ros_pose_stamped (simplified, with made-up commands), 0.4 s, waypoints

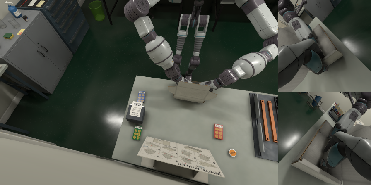R 704 -5 23, 24 0 -97, 4 100 0, 20, tips 20 29 153, 22 86 154, 9 54 91. L 700 132 34, 20 12 -97, 3 99 13, 8, tips 21 -39 153, 23 -79 155, 9 -55 89. Base. Camera 1284 -102 1094, -43 -21 -88, -24 96 -12
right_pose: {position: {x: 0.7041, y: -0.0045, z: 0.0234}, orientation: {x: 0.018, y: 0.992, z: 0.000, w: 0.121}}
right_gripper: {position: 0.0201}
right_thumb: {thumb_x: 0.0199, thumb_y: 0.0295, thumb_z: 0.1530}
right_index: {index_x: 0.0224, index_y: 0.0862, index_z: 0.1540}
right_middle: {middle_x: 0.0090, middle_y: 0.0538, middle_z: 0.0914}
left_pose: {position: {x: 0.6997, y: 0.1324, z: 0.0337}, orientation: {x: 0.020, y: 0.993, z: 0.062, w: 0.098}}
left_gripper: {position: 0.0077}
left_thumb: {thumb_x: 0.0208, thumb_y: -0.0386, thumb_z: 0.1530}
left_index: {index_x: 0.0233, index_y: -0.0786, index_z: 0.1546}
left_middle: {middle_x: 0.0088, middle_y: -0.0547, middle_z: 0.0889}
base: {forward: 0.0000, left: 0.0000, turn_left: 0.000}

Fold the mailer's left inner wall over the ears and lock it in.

right_pose: {position: {x: 0.7030, y: -0.0064, z: 0.0083}, orientation: {x: 0.016, y: 0.993, z: -0.004, w: 0.115}}
right_gripper: {position: 0.0244}
right_thumb: {thumb_x: 0.0220, thumb_y: 0.0270, thumb_z: 0.1536}
right_index: {index_x: 0.0224, index_y: 0.0898, index_z: 0.1550}
right_middle: {middle_x: 0.0090, middle_y: 0.0538, middle_z: 0.0915}
left_pose: {position: {x: 0.7011, y: 0.1388, z: 0.0330}, orientation: {x: 0.017, y: 0.996, z: 0.017, w: 0.092}}
left_gripper: {position: 0.0000}
left_thumb: {thumb_x: 0.0237, thumb_y: -0.0638, thumb_z: 0.1450}
left_index: {index_x: 0.0271, index_y: -0.0553, index_z: 0.1469}
left_middle: {middle_x: 0.0086, middle_y: -0.0567, middle_z: 0.0841}
base: {forward: -0.0002, left: 0.0001, turn_left: 0.000}
